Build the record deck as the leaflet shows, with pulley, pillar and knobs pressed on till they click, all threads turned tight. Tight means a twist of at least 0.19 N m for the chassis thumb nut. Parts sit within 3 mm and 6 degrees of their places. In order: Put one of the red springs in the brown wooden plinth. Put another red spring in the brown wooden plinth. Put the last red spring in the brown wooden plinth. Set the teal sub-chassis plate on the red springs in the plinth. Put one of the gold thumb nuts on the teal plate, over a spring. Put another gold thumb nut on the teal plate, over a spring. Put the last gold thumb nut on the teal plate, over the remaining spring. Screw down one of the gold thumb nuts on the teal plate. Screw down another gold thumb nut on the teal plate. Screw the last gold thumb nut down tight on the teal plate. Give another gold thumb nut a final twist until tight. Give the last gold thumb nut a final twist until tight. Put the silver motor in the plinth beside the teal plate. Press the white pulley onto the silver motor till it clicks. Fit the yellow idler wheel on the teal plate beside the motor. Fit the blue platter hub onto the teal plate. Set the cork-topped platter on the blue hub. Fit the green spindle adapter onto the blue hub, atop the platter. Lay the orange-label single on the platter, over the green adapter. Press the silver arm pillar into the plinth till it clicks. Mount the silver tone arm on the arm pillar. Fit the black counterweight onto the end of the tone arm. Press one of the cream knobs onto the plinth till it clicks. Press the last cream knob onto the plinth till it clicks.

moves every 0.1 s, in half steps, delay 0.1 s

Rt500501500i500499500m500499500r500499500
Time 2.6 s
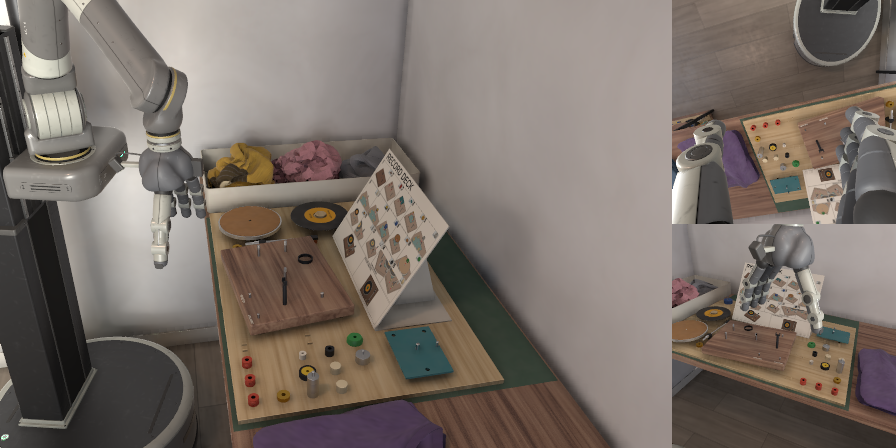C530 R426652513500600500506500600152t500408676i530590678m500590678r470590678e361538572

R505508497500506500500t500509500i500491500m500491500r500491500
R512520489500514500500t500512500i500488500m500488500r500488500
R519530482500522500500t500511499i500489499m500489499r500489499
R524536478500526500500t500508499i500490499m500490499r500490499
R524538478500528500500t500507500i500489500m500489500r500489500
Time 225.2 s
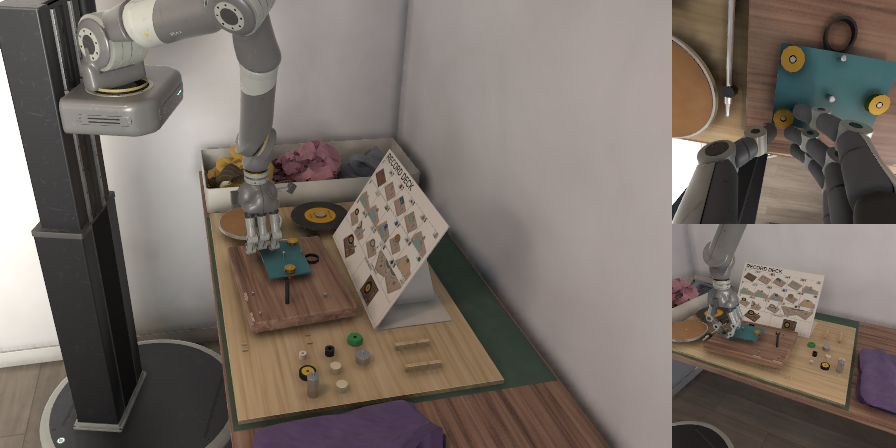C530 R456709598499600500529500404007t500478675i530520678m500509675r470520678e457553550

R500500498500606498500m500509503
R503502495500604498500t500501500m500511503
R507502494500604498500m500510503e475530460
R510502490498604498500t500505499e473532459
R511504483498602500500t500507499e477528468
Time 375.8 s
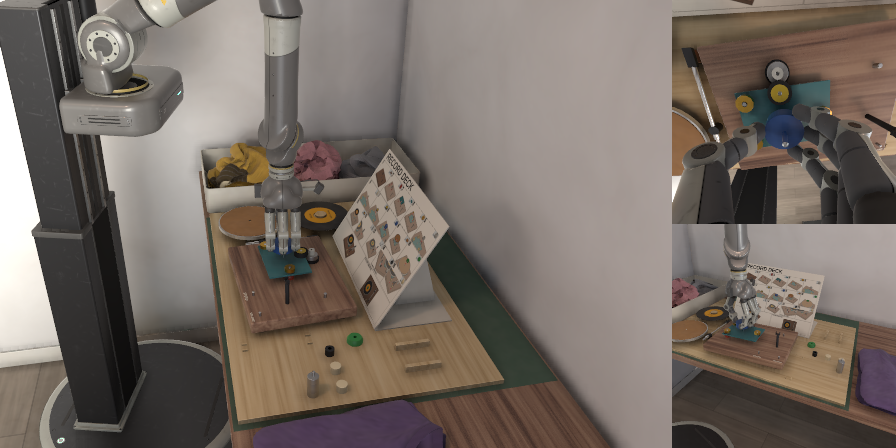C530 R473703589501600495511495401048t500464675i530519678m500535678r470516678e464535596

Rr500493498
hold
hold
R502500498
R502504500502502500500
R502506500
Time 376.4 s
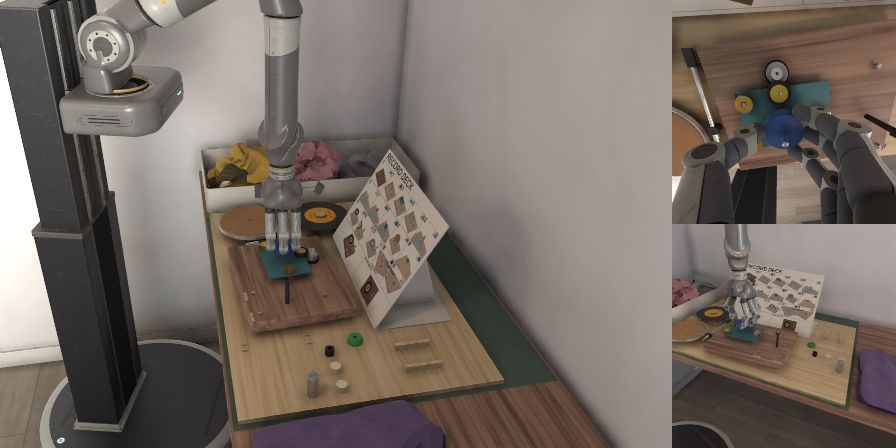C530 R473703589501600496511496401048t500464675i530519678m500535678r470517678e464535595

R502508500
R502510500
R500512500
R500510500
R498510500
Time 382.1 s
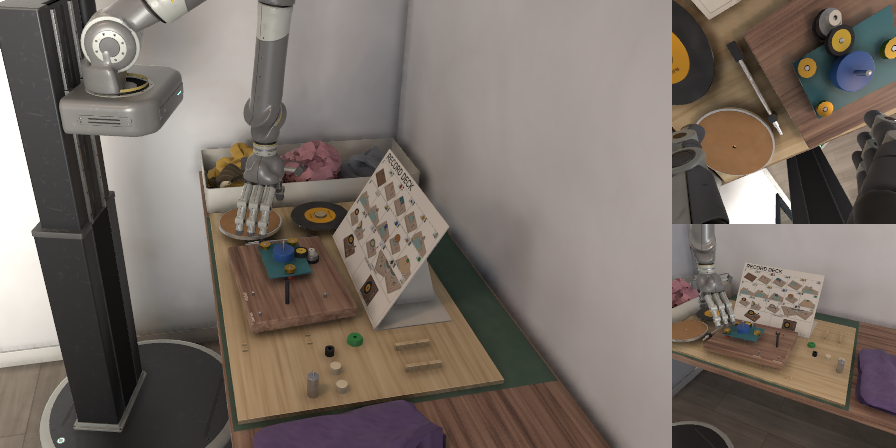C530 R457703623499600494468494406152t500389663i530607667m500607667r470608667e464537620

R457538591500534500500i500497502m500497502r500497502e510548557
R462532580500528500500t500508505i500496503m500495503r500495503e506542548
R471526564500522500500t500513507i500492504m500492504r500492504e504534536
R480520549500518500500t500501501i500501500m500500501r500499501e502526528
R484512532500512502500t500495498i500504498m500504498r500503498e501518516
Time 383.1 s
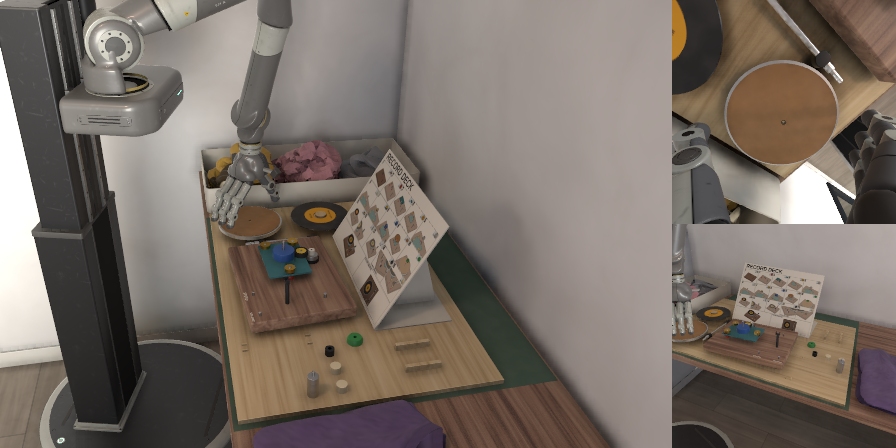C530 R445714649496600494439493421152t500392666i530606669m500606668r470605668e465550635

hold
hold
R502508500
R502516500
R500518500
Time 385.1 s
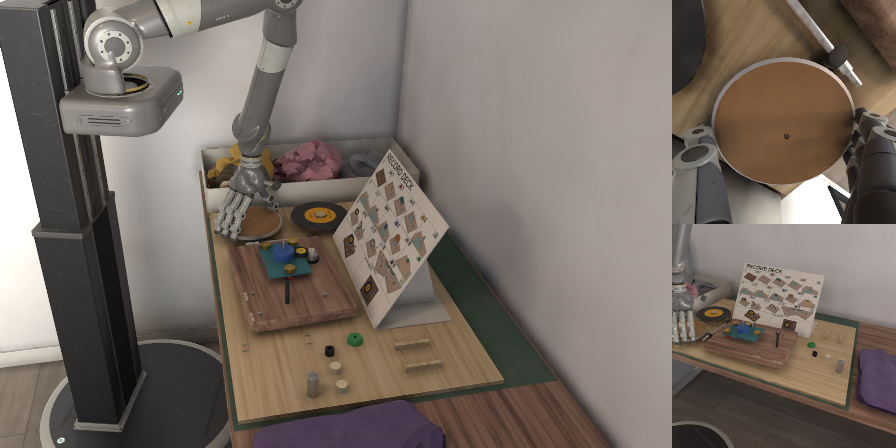C530 R445724649496600494439493421152t500400672i530597675m500601672r470597674e469560635

Rt500529511i500484506m500481508r500489504
Rt500543513i500477508m500475510r500483506
Rr500482506
Rt500541511i500476508m500474509r500481506
Rm500473510
Rt500539511i500475509
hold
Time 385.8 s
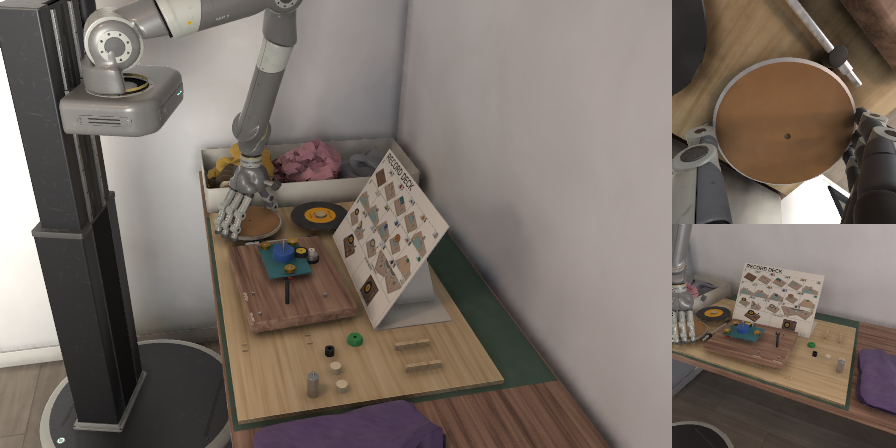C530 R445724649496600494439493421152t500404673i530597675m500601672r470596674e469560635

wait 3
R500500500
R500498500
R500494500
R500492500e501492494
R500488500
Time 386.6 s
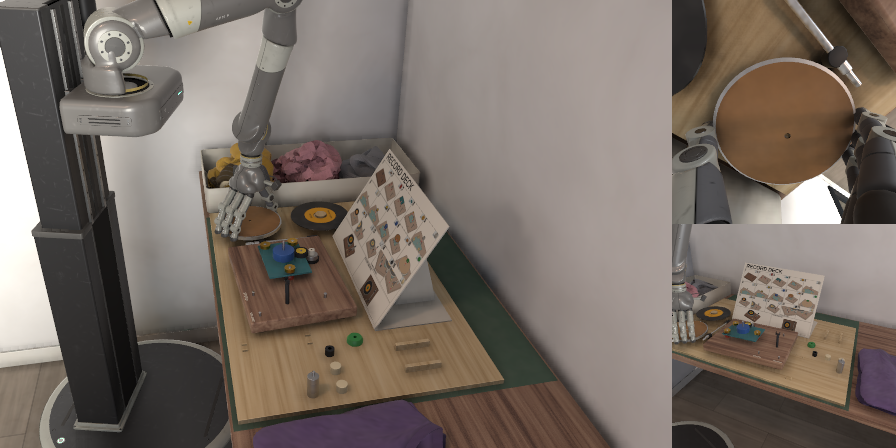C530 R446723649496600494439493421152t500404673i530597675m500601672r470596674e469559634

R500484500
R500486500
R500486500
R500488498t500538511i500475508m500472510
hold
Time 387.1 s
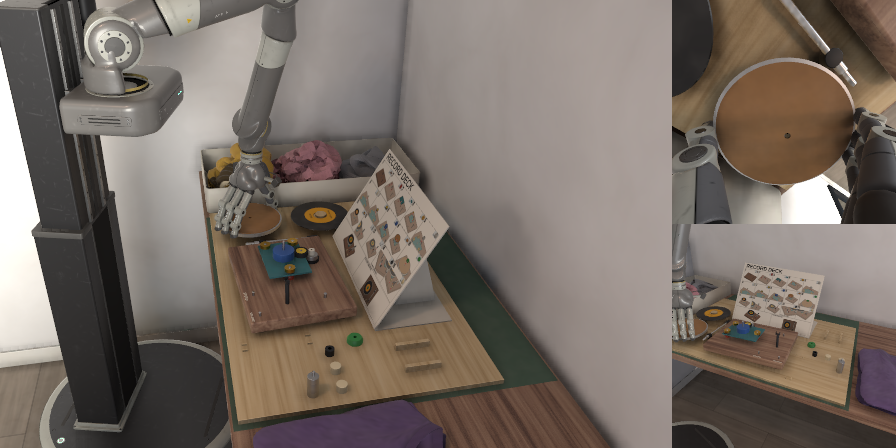C530 R446721649496600494439493421152t500404673i530597675m500601672r470596674e468556634

hold
hold
R503482495
R507464484
R518452461
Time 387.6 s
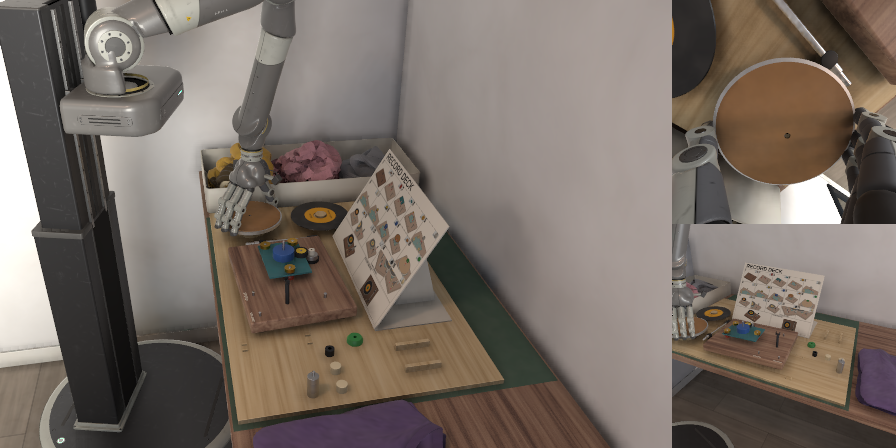C530 R447717648496600494439493421152t500404673i530596675m500600672r470596674e467552633

R526448439500498500500
R534450429
R536452422
R536456421
R536460420498498500500
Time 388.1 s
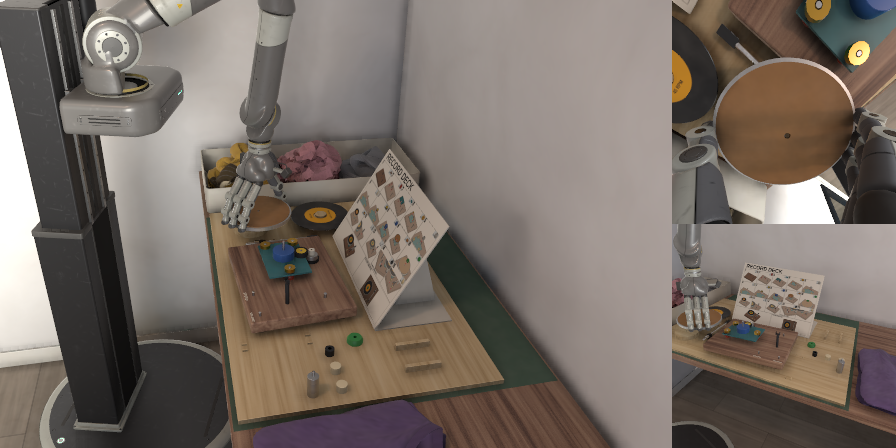C530 R454705631496600495440494420152t500404673i530596675m500600672r470596674e464540624

R536464421
R538464420t500537511m500471510
R539468416500498500500
R539472416
R537480416
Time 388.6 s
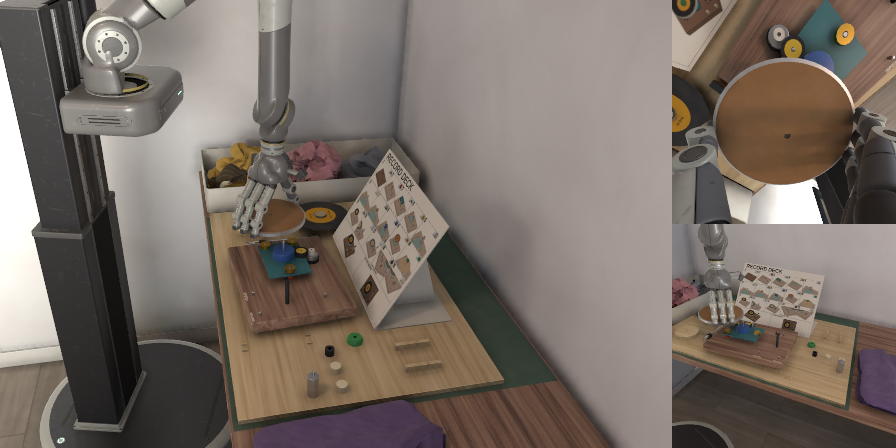C530 R466696606496600495442494419152t500404673i530596675m500600672r470596674e458529619

R536488422
R531500434498498500500
R523512448
R512516471
R504514491
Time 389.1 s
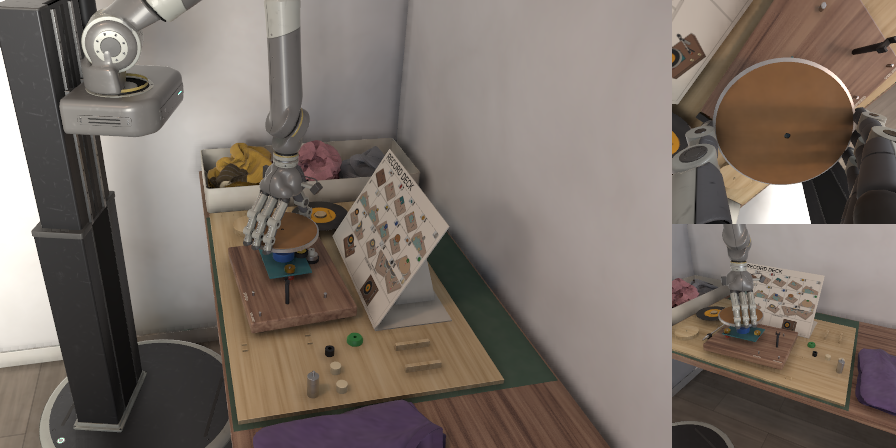C530 R473697590496600495443493418152t500404673i530596675m500600672r470596674e462532613

R500506500
R500500500
hold
Ri500475508m500470510
hold
hold
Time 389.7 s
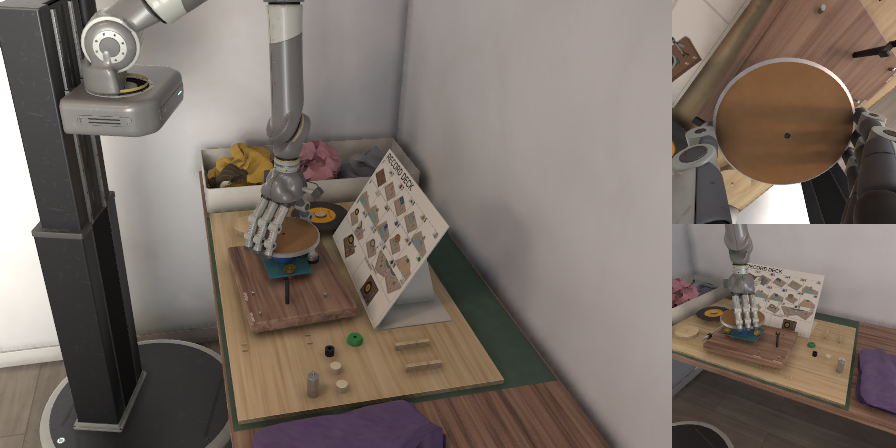C530 R474698590496600494443493418152t500404673i530596675m500600673r470596674e462533613

hold
R498500500
R498504502500500498500
R498506502
R498506500498500498500
R498508500
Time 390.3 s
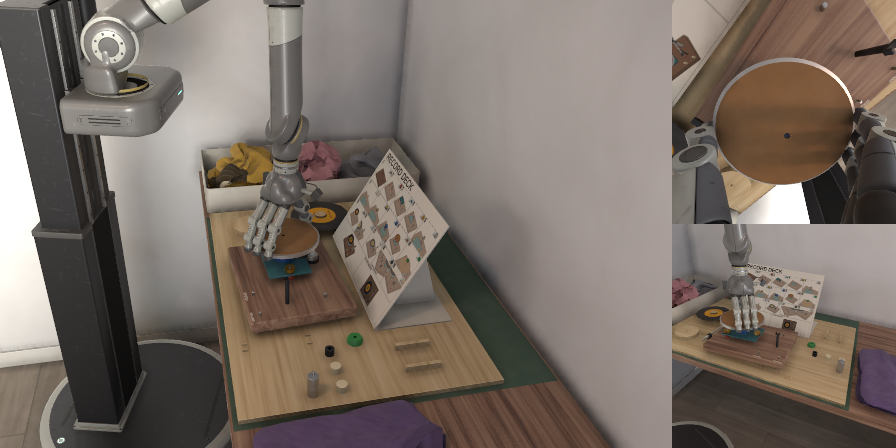C530 R473700590497600494443493418152t500403673i530596675m500600673r470596674e463534610

R498508500
R500508500
R500508500
R500508500
R500508500
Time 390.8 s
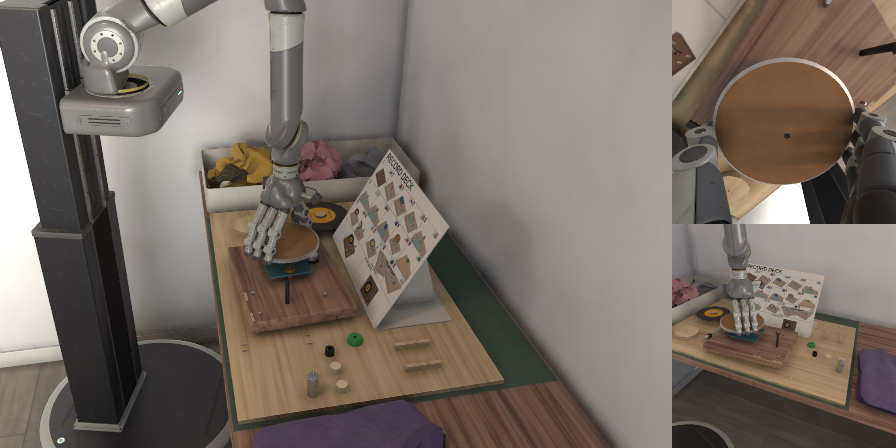C530 R473703590497600493443493418152t500403673i530596675m500600673r470596674e465537607

R500508500t500536511m500469511
R498508500
R500508500
R500508500
R500506500
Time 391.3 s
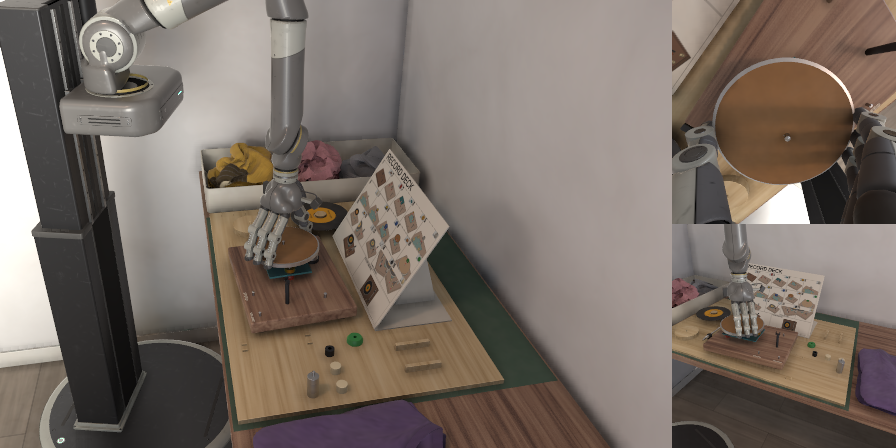C530 R473707590497600493443493418152t500403673i530596675m500600673r470596674e467540604

R498506500
R498504500
R500496500
hold
hold
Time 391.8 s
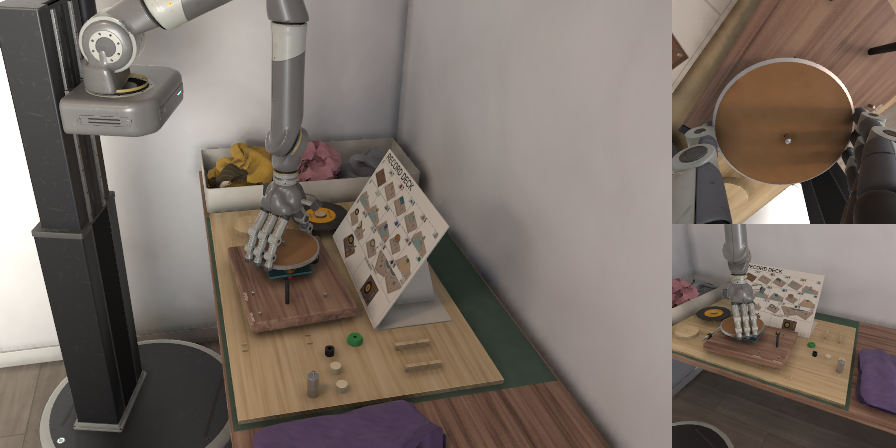C530 R473707590497600493443493418152t500403673i530596675m500600673r470596674e467540604

hold
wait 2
R498500500t500531510i500479507m500474509r500485505
Rt500512505i500492503m500489504r500494502
Rt500499500i500501500m500501500r500501500
Rt500499499i500502499m500502499r500502499
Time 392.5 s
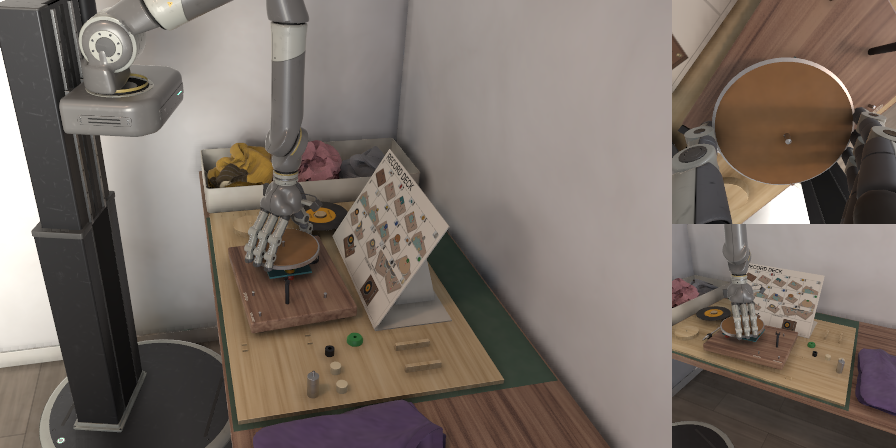C530 R473708590497600493443493418152t500402672i530596675m500600673r470596674e467540603

Rt500498498i500503498m500503498r500503498
Rt500497498i500503497m500503497r500504497
R500500498t500491494i500510492m500506495r500510493
Rt500491494i500509494m500505496r500508495
Ri500506496
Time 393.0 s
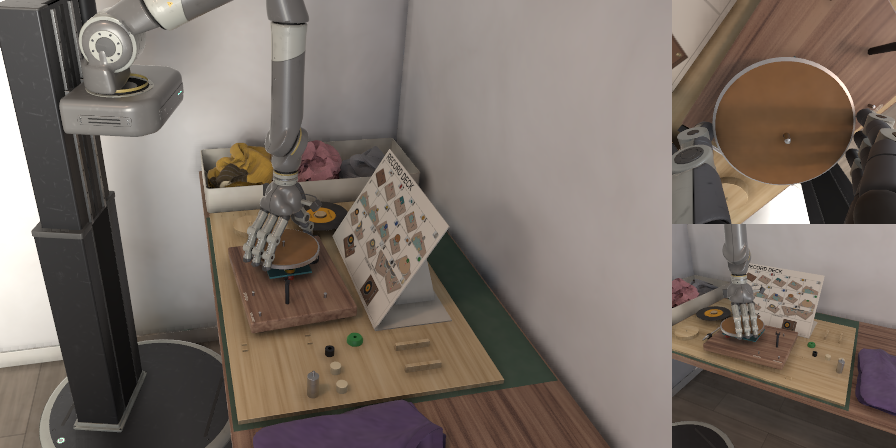C530 R473708590497600493443493418152t500395667i530605669m500607668r470605668e467540603

Rt500496498
Rm500499500
Rm500499500
hold
hold
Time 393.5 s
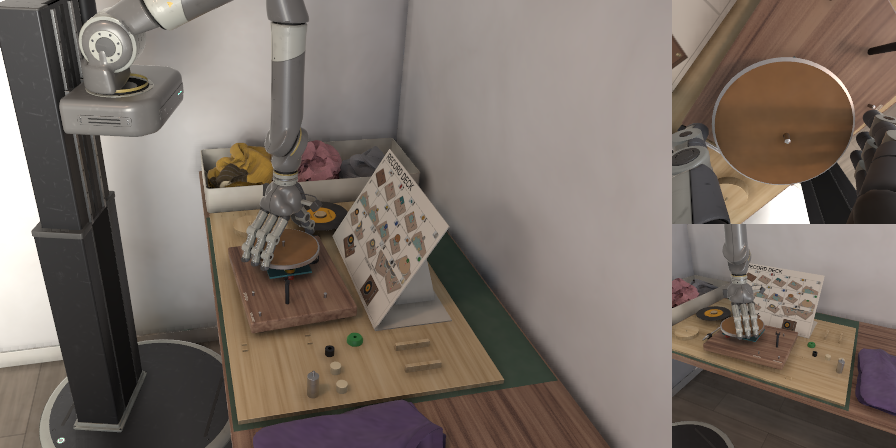C530 R473708590497600493443493418152t500390665i530607668m500607667r470606667e467540603

R500498500
R500486500
R500470500
R500458500
R505454495
R515462476502498500500
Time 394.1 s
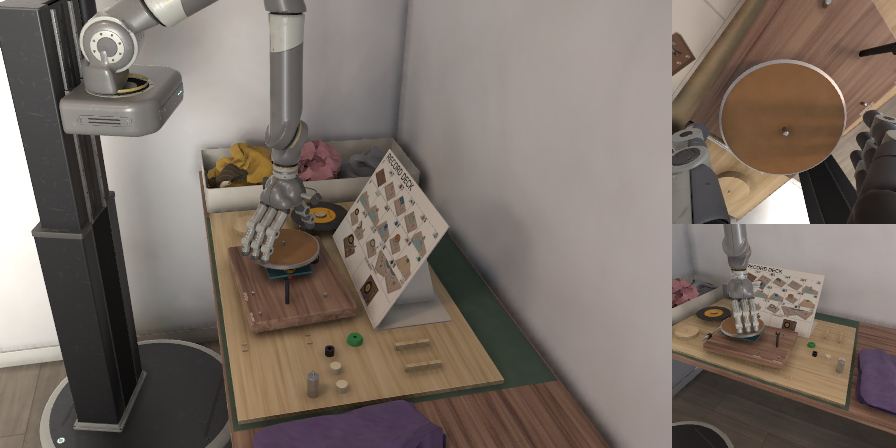C530 R473700590498600493443493418152t500391665i530607668m500607667r470606667e463533610

R529476457502496500500
R539488442502496500500
R540498440502494500500
R536504447
R527506457500496500500
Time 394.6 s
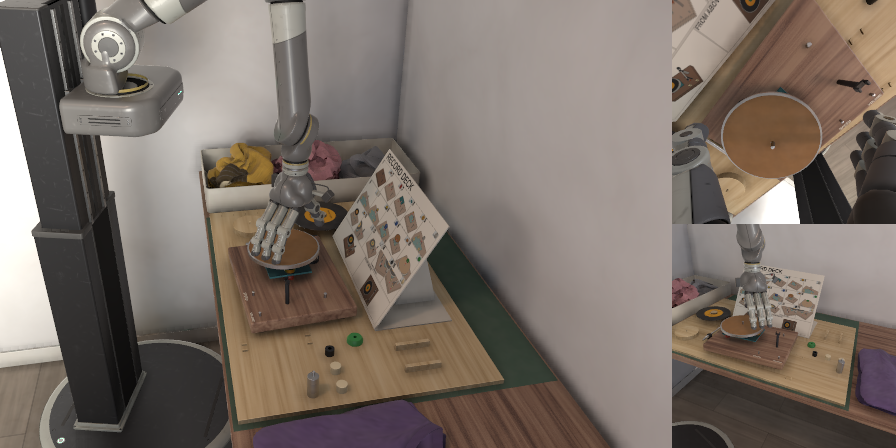C530 R482696577498600495446495416152t500391665i530607668m500607667r470607667e464534607

R520504469
R513502483
R506502490
hold
hold
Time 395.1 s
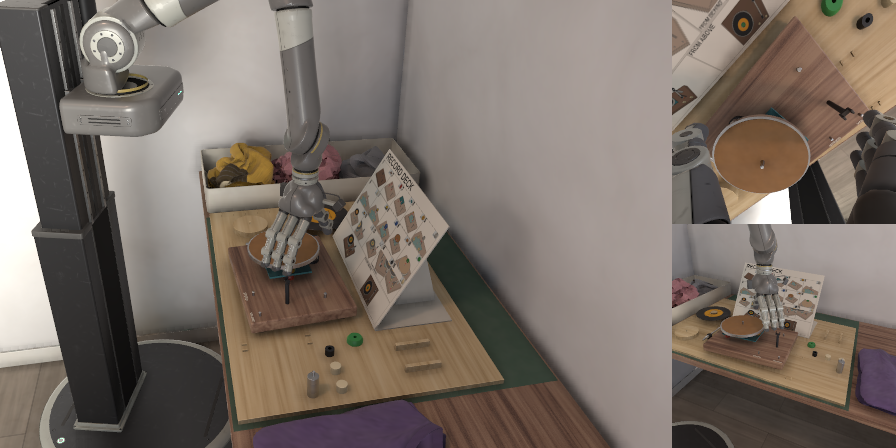C530 R486697571498600495447495415152t500391665i530607668m500607667r470607667e465537605

hold
Rt500501500r500501500
Rt500504503i500505498m500497503r500505498
Rt500509507i500510495m500491507r500507497
Rt500514509i500511494m500486509r500515492
Rt500514508i500512492m500486508r500510494
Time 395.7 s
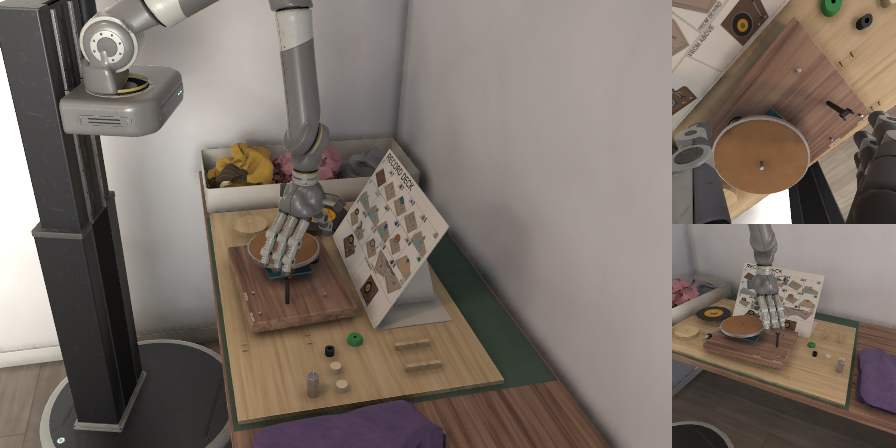C530 R486697571498600495447495415152t500397670i530616663m500600673r470616663e465536605

Ri500509494m500491505r500506495
Rt500505503r500503497
Rr500503497
Rr500503497
R502494498t500508500m500492500r500505495
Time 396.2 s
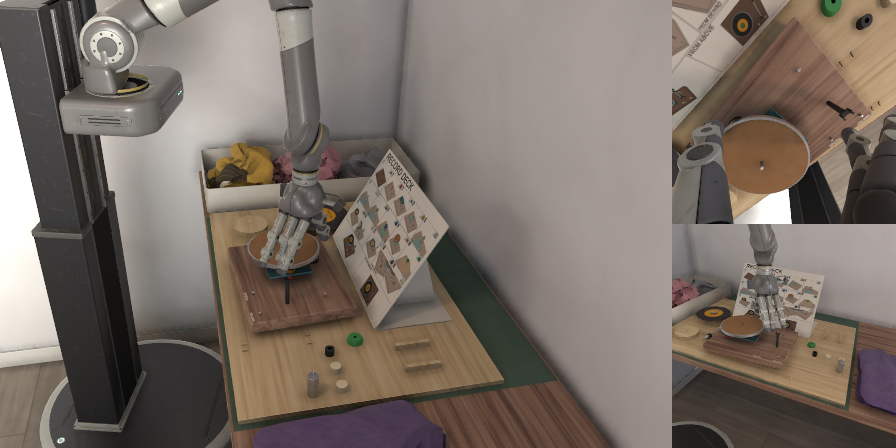C530 R486697571498600495447495415152t500406676i530625657m500591678r470619662e465536605

R506478490502498500500t500513500m500487500
R516470478m500488500
R526478461502496500500t500510499m500488500
R534492450502496500500t500508500m500488500
R539502444502496500500t500508500m500488500
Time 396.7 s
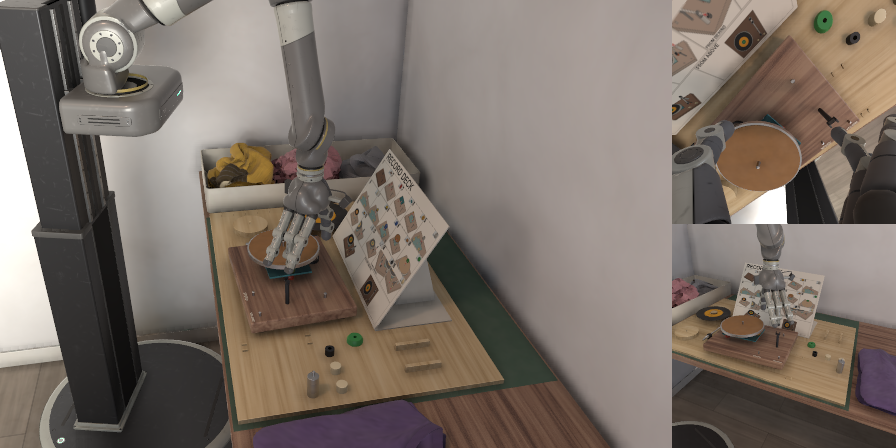C530 R491692564499600496449496414126t500422676i530625657m500572678r470619662e464535602

R539508444502494500500t500507500m500488500
R537514445t500507500m500488500
R536520447502496500500t500507500m500488500
R536524449502496500500t500508500m500488500
R534524450502496498500t500509499m500488498
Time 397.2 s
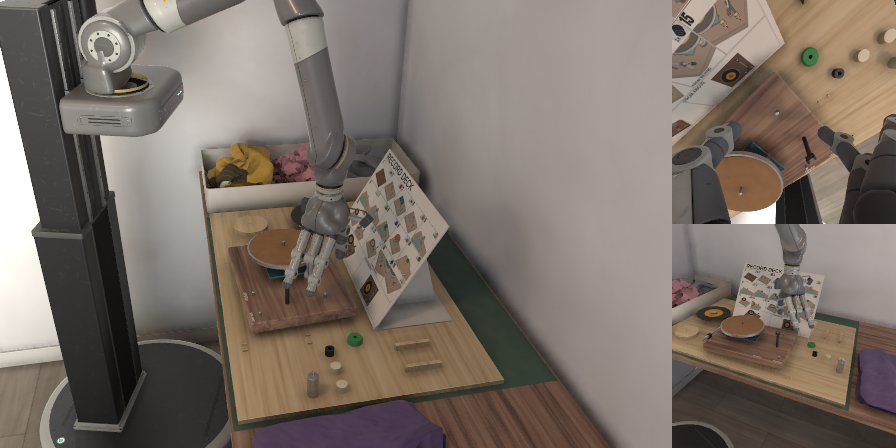C530 R501696550499600498453498412101t500431676i530625657m500556678r470619662e468543595

R534526450502496498500t500509499m500488493
R534530452500494498500t500510500m500488488
R533534454500496498500t500510500m500487484
R531536454502496498500t500510500m500490489
R529538455502496498500t500510499m500497494
